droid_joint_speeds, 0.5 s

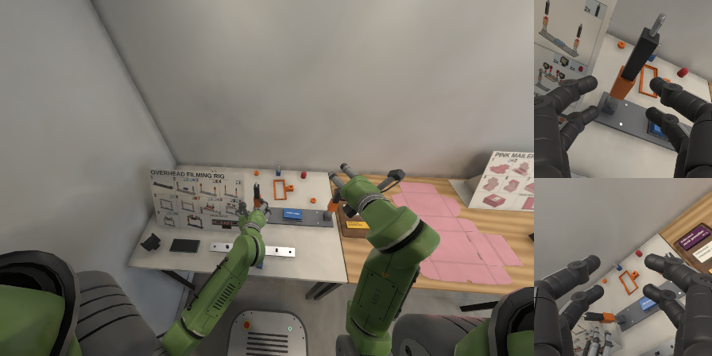R joints -1 -34 52 136 141 114 -88, 458 -198 1255, 87 -1 -50, -32 -77 -55, 45, tips 19 -31 147, 18 30 146, -18 30 146, -18 -30 146. L joints -33 -44 49 94 123 62 -39, 496 82 1010, 86 6 -51, 24 -93 29, 53, tips 19 35 146, 18 -34 147, -18 -34 147, -18 34 146. Torso joints 826. Base. Camera 108 5 1668, 64 4 -77, 7 -100 0

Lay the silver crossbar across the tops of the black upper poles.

[0.00, 0.00, 0.00, 0.00, 0.00, 0.00, 0.00, 0.65, 0.000, 0.000, 0.000, 0.000, 0.000, 0.000, 0.000, 0.000, 0.000, 0.000, 0.000, 0.000, 0.11, 0.05, 0.12, -0.08, 0.31, 0.60, 0.09, 0.58, 0.000, 0.000, 0.000, 0.000, 0.000, 0.000, 0.000, 0.000, 0.000, 0.000, 0.000, 0.000, 0.000, 0.000, 0.000, 0.000]
